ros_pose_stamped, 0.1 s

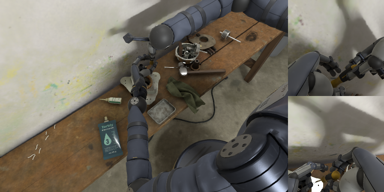R 554 18 193, 7 1 -100, 73 -68 5, 14, tips 15 30 124, 24 60 126, 6 59 125, -10 43 56, -22 42 51. L 561 20 149, 11 -99 -7, -99 -11 -7, 30, tips 15 -24 125, 24 -69 125, 6 -69 125, -10 -40 66, -21 -39 60. Base. Camera 137 405 783, 41 -33 -85, -66 -75 -3
right_pose: {position: {x: 0.5539, y: 0.0179, z: 0.1925}, orientation: {x: 0.915, y: 0.401, z: 0.035, w: 0.010}}
right_gripper: {position: 0.0138}
right_thumb: {thumb_x: 0.0150, thumb_y: 0.0304, thumb_z: 0.1243}
right_index: {index_x: 0.0241, index_y: 0.0599, index_z: 0.1256}
right_middle: {middle_x: 0.0056, middle_y: 0.0586, middle_z: 0.1250}
right_ring: {ring_x: -0.0102, ring_y: 0.0431, ring_z: 0.0557}
right_little: {little_x: -0.0218, little_y: 0.0415, little_z: 0.0507}
left_pose: {position: {x: 0.5609, y: 0.0202, z: 0.1486}, orientation: {x: 0.527, y: -0.505, z: 0.526, w: 0.436}}
left_gripper: {position: 0.0296}
left_thumb: {thumb_x: 0.0152, thumb_y: -0.0244, thumb_z: 0.1247}
left_index: {index_x: 0.0242, index_y: -0.0690, index_z: 0.1253}
left_middle: {middle_x: 0.0065, middle_y: -0.0690, middle_z: 0.1254}
left_ring: {ring_x: -0.0100, ring_y: -0.0402, ring_z: 0.0661}
left_little: {little_x: -0.0210, little_y: -0.0390, little_z: 0.0595}
base: {forward: 0.0000, left: 0.0000, turn_left: 0.000}

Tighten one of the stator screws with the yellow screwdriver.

right_pose: {position: {x: 0.5553, y: 0.0174, z: 0.1914}, orientation: {x: 0.972, y: 0.232, z: 0.032, w: 0.008}}
right_gripper: {position: 0.0003}
right_thumb: {thumb_x: 0.0168, thumb_y: 0.0415, thumb_z: 0.1213}
right_index: {index_x: 0.0229, index_y: 0.0536, index_z: 0.1236}
right_middle: {middle_x: 0.0055, middle_y: 0.0542, middle_z: 0.1234}
right_ring: {ring_x: -0.0103, ring_y: 0.0434, ring_z: 0.0556}
right_little: {little_x: -0.0214, little_y: 0.0415, little_z: 0.0506}
left_pose: {position: {x: 0.5612, y: 0.0202, z: 0.1488}, orientation: {x: 0.527, y: -0.505, z: 0.526, w: 0.437}}
left_gripper: {position: 0.0293}
left_thumb: {thumb_x: 0.0154, thumb_y: -0.0251, thumb_z: 0.1248}
left_index: {index_x: 0.0241, index_y: -0.0690, index_z: 0.1253}
left_middle: {middle_x: 0.0065, middle_y: -0.0691, middle_z: 0.1254}
left_ring: {ring_x: -0.0100, ring_y: -0.0402, ring_z: 0.0656}
left_little: {little_x: -0.0207, little_y: -0.0390, little_z: 0.0595}
base: {forward: 0.0000, left: 0.0001, turn_left: 0.000}
